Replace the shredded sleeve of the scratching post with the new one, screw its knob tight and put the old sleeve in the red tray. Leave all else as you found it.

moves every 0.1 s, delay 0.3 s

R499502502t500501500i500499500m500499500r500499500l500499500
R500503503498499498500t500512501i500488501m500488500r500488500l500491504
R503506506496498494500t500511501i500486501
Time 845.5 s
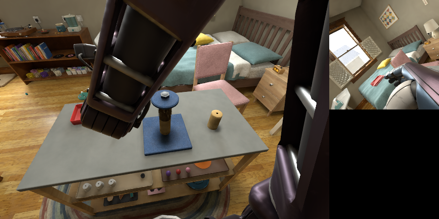C544 R471538332440517578579499561080t513490603i518589604m503590605r489590602l476588586e516483276

R506509510493496491500t500514500i500487500m500488500r500489500l500492504e523495497
R507510512491495489500t500503500i500501500m500500499r500494500l501494503e532497505
R508511513491495488500t501517500i500493500m500495500r500493500l501493502e536500509
R509513514490495487500t500504500i500496500m500495500e537502510
R509513515489494486500i500496500e537503509
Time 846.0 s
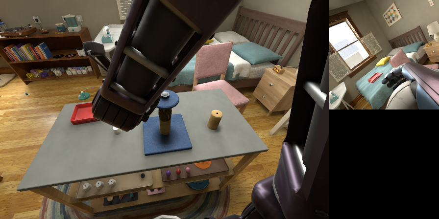C544 R474541334439529574576496565059t513504604i518574605m503576605r490577602l476579590e520483279

R509513514489494486500t500503500i500498500m500499500e535504507
R509513514490494486500t500498500i500499500m500498500e533506506
R509513515489494486500e531507506
R508513515489494486500i500501500e528507505
R508513515490494485500e525508505
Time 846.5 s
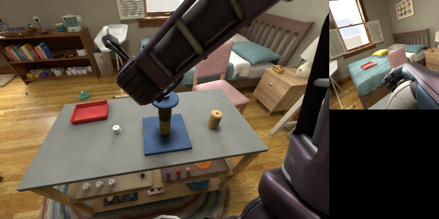C544 R480549341444559558566490574047t513511605i518570605m503572605r490571602l477572592e539489291

R508513514490494485500e522509505
R508513514489494486500e520509505
R508514515489494486500e518510506
R508514515490494486500e515510506
R508514515490494486500e511508504
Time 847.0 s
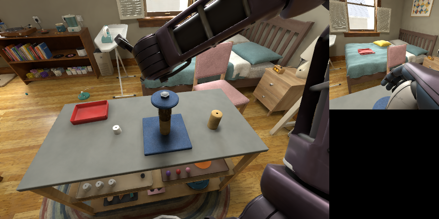C544 R486556347456580540556489582049t513508605i518570605m503571605r490571602l477572592e547495298

R508514515489494485500
R508514515489494485500
R507514515490494486500
R507516515490495486500
R508519515490495486500
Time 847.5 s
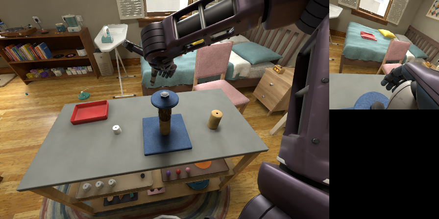C544 R492563354477595518544493590049t513508605i518570605m503571605r490571602l477572592e550502305

R505522512492495489500
R502524507496497493500
R500518504498499497500
R499508502
hold
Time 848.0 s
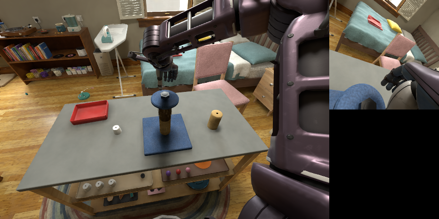C544 R497573360498600501534500594049t513508605i518570605m503571605r490571602l477572592e545507311

hold
R498501502
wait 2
R497502503
R496502504
hold
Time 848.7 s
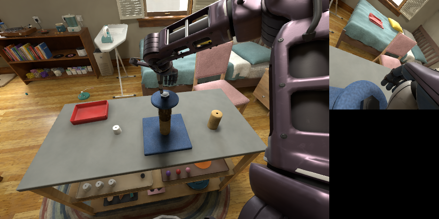C544 R497576360500600500534500594049t513508605i518570605m503571605r490571602l477572592e544509312

hold
hold
R499509497500501500500
R500517493
R499520495500501500500
R499519498
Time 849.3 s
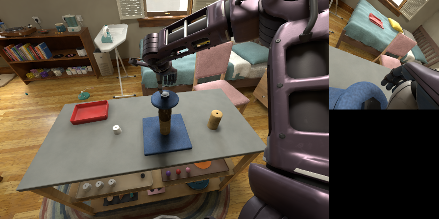C544 R497576361500600500534500594049t513508605i518570605m503571605r490571602l477572592e543509313

R498512500
hold
hold
hold
hold
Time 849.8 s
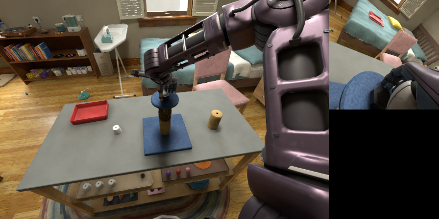C544 R497585358499600500535500594049t513508605i518570605m503571605r490571602l477572592e543511314

R498502502t500506500i500494500m500494500r500494500l500495500
Rt500512500i500488500m500488500r500488500l500488500
Rt500512500i500488500m500488500r500488500
Rt500505500i500497500m500495500r500494500
Rt500502499i500498499m500500499
Rt501511497i500494498m500499498
Rt502520494i499488497m500495498
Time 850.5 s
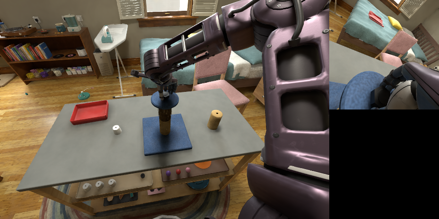C544 R497585358499600500535500594032t513518605i518562606m503562606r490561602l477562592e543512314

hold
Rt501520494i500485497m500491498r500496500l500497500
Ri500484497m500490498
hold
hold
hold
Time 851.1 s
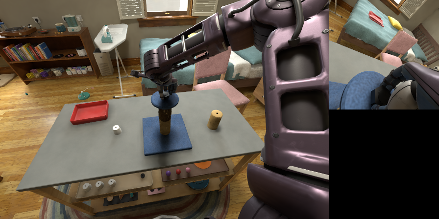C544 R497585358499600500535500594029t513520604i518562605m503563605r490557602l477559592e543512314

R498501501500494499500
R498501501500487499500e525501495
R498501501500484500500e532507497
R499501501500483500500e533509497
R498501501500483500500e532509496
R498501501499484500500e531511496
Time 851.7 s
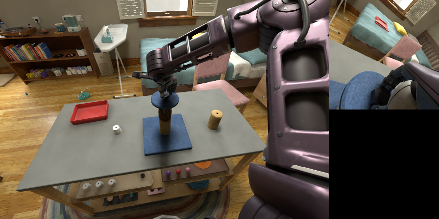C544 R497585358500600500521500598029t513520604i518562606m503562605r490555602l477558592e548514315

R498501501499484500500e530512495
R498501501500484500500e529512494
R498501501500484500500e528512494
R498501501500485500500
R498501501500491500500
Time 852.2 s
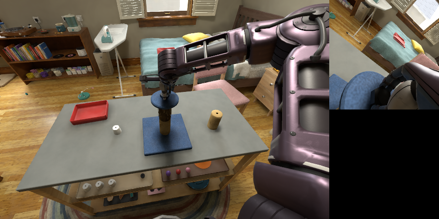C544 R497585358500600500493500600029t513520604i518562606m503562605r490555602l477558592e557521316

hold
hold
Rt501516496i500489498m501494499
Rt500505499i500496499m500498499
R498501502t500499500i500501500m500501500r500501500l500501500
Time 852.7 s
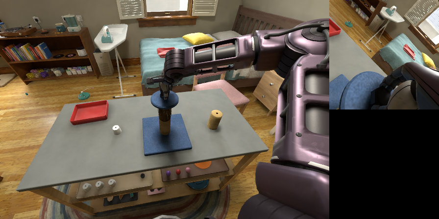C544 R497585358500600500476500597030t513520604i518562606m503562606r490555602l477558592e563526316

Rt500497500i500503500m500503500r500504500l500504500
Rt500495500i500505500m500505500r500506500l500506500
Rt500489500i500509500m500509500r500512500l500512500
Rt500491500i500506500m500505500r500512500
Rt500495500
Rl500503500
hold
Ri500499499
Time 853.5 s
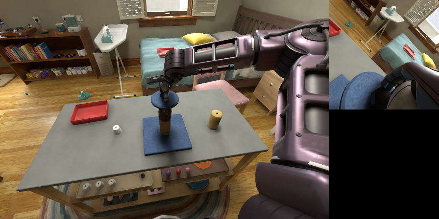C544 R497585358500600500476500597048t512510604i518571606m503571606r489567602l477569592e563526316

R498502505
R499502510
R505501516
R510501520
R505501523
R496501525
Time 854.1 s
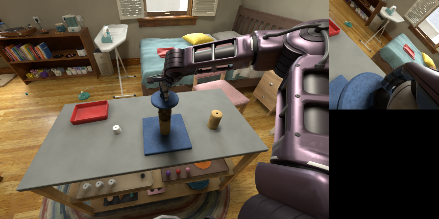C544 R497585359500600500476500597049t512508604i518570605m503570606r489571602l477572592e563526316

R485501520t501508501
R476501512t504509501
R474501499500500500500t508508501
R478501487t511503501
R489501479500500500500t510497501
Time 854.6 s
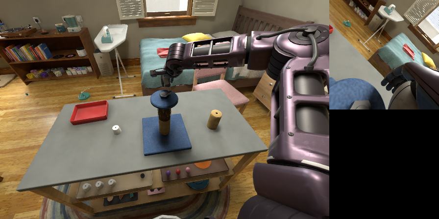C544 R498585370500600500476500597053t506504604i518570605m503570606r489571602l477572592e559528318

R501501478t506493501e518489489
R513502484t502491500
R519502493t499491500
R520502505t496492500
R517501516t493495500
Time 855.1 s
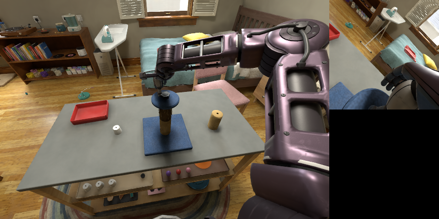C544 R492585363500600500475500597041t518516605i518570605m503570606r489571602l477572592e557526319

R507501523t492499500
R496501525t492504500
R484501521t495508500
R476501512t500510500
R474500500t506510501
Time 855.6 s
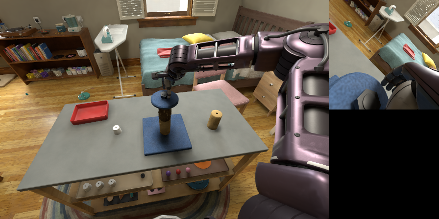C544 R500585366500600500476500597058t515500604i518570605m503570606r489571602l477572592e563528317

R477501488t512507501
R487501480t514499502e508488492
R499502477t513491502e517489489
R512502483t507488501
R520502493t501489500
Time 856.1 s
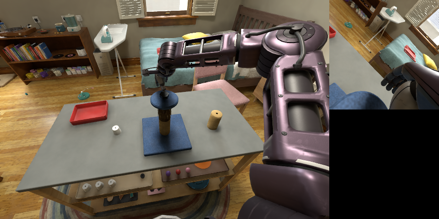C544 R492584368500600500475500597038t505519603i518570605m503570606r489571602l477572592e555527319

R521502505t498492500
R515501515t496495500
R505501523t494499500e512508497
R496501525t493504500
R485501521t495509500
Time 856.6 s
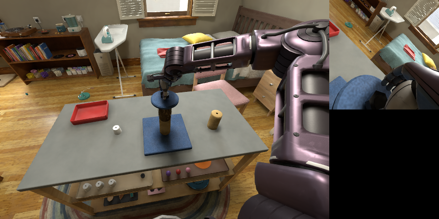C544 R498584362500600500475500597052t521505604i518570605m503570606r489571602l477572592e563527317

R475501513t500510500
R473501500t506509501
R476501488t512506501
R487501479t513499502
R500502477t511491502
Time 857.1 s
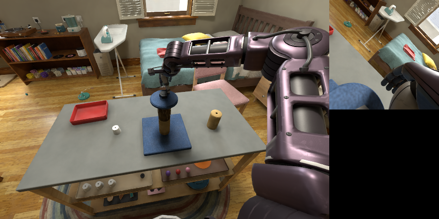C544 R496584370500600500475500597052t502506603i518570605m503570606r490571602l477572592e558529319

R513502483t505490501
R519502493t500490500
R520502506t496492500
R515501516t495496500
R506501522t493500500
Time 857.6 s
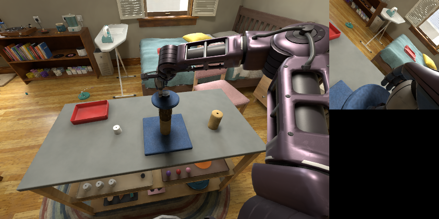C544 R494584361500600500475500597045t520513605i518570605m503570606r490571602l477572592e561528318

R496501525t493505500
R484501521t496509500
R476501512t501510500e488491502
R473500499t506510501
R476500488t511506501
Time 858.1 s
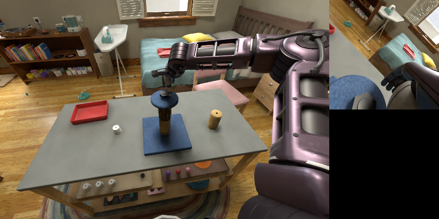C544 R499584369500600500476500597057t509500604i518570605m503570606r489571602l477572592e561530319

R486501479t512498501
R499502477t510491501
R513502483t505489501
R520502493t500490501
R520502506t496492500
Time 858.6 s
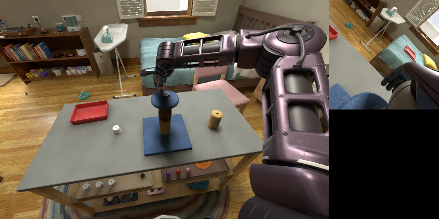C544 R491584365500600500475500597039t513519603i518570605m503570606r490571602l477572592e557528319

R515501516t495496500
R505501522t494500500
R495501525t493505500
R484501521t496508500
R476501512t501510501e489491501
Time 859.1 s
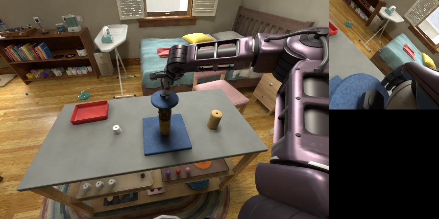C544 R500584363500600500476500597056t518501604i518570605m503570606r490571602l477572592e565529317

R474501500t506509501
R476501487t511506501
R484501477t512498501
R496501473t507493501
R512501479t502494500
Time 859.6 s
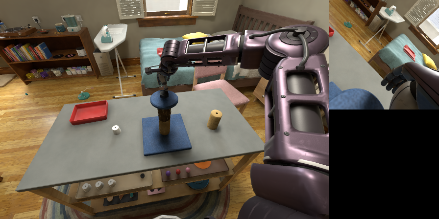C544 R492583369500600500475500597041t506517604i518570605m503570606r489571602l477572592e556528319

R522502487t498496500
R515502495
R503501500
hold
hold
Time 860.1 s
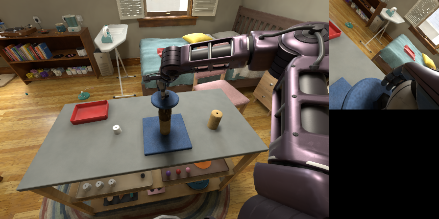C544 R496583358500600501476499597048t515509604i518570605m503570606r490571602l477572592e563527317

R499501502500487500500
R500501502500476500500
R500501502500481500500
hold
hold
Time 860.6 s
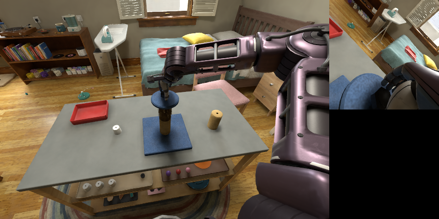C544 R497583358500600500469500595049t513509605i518570605m503570606r490571602l477572592e566528316

hold
hold
hold
R499502501
R499502501
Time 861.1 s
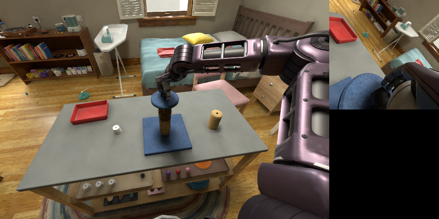C544 R497583358500600500453500588049t513509605i518570605m503570606r490571602l477572592e568530315

hold
hold
Rt499506500i500494501m500494500r500494500l500495500
Rt499512500i500488501m500488500r500488500l500489500
Rt500509500i500491500m500491500r500491500l500494500
Rt500505499i500497499m500498499r500494500l500494499
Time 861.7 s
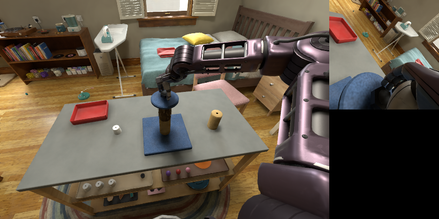C544 R497584358500600500453500588049t513509605i518570605m503570606r490571602l477572592e568530315

Rt501508498i500496499m500499499r500497500l500496500
Rt501514497i500493499m500497499
hold
Rt501513497i499491498m501494498r500498500l500498500
Ri499490498r500497500l500497500
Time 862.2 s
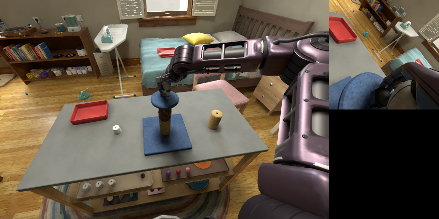C544 R497584358500600500453500588032t513518604i518562605m503562605r490559602l477561592e568530315

hold
Rt501513497m500494499
hold
hold
hold
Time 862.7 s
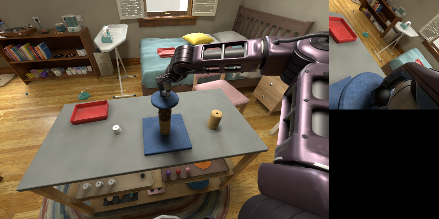C544 R497584358500600500453500588030t513519604i517561605m504562605r490556602l477557592e568530315

R498500501
hold
R498501502
hold
hold
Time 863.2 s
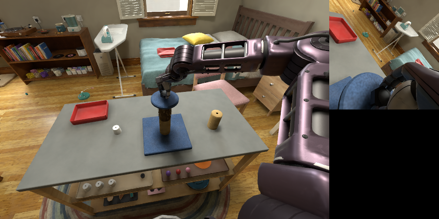C544 R497583358500600500453500588030t513519604i517561605m503561605r490555602l477557592e568530315

R498499502500492500500e513496491
R498498502500486500500
R499495501500489500500
R499493501
R498490502
R499485502499501500500
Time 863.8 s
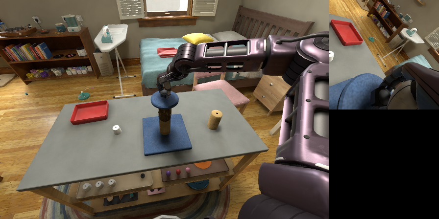C544 R497583358500600501443499582030t512519604i517561605m503561605r490555602l477557592e569530314

R505477499499505500500
R512472496500510499500
R519478494500515499500
R523489492500517500500
R527502491500518500500e527499478
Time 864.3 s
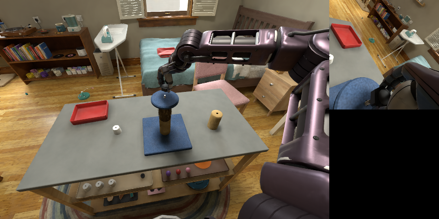C544 R499573357500600500445500584030t513519604i517561605m503561605r490555602l477557592e571528312

R528513491499519500500
R529524490499519500500
R530532490499518499500
R530537490500518499500
R530541490500517499500
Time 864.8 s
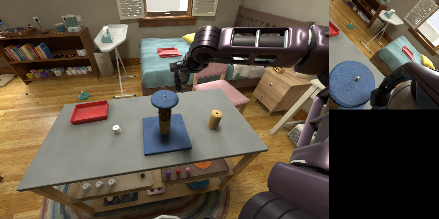C544 R514572352499600500476500597030t513519604i517561605m503561605r490555602l477557592e579526306

R528544490499516499500
R527545490499515500500
R526546491500514500500
R525547491500514500500
R525547491500513499500e517529481
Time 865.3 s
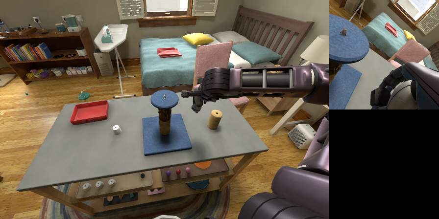C544 R531593345500600500508500600030t513519604i517561605m503561605r490555602l477557592e589538301

R524548491499513499500
R524548492499512500500
R524549492500512500500
R522548492500511499500
R518548493500509499500
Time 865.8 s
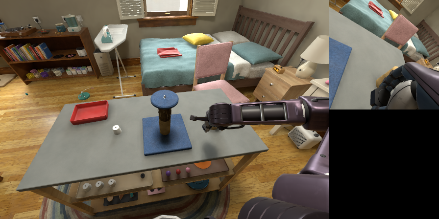C544 R545619340500600500532500595030t513519604i517561605m503561605r490555602l477557592e595550297

R511544497500506500500
R505538499500503500500e505524490
R502527500
R502518500
R499509501
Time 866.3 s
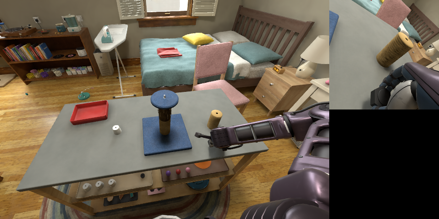C544 R554644336499600500547500588030t513519604i517561605m503561605r490555602l477557592e593561299

R498504501
Rt500514497i501491498m500495499
hold
hold
hold
